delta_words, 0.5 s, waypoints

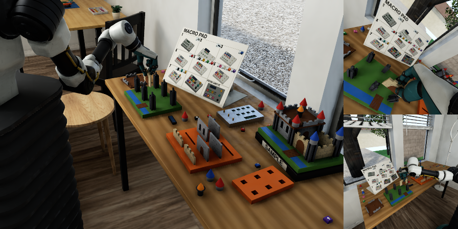R -104 552 1319, 1 100 -1, 91 0 42, 1, tips 15 38 124, 23 55 125, 6 54 126, -10 43 56, -22 42 51. Base. Camera 728, 0 50 87, 100 0 0

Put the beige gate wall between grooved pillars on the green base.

R left 1 down 11 tipaway 0 close 1t501513495i499494498m500492496r500500500l500500500 B500500500
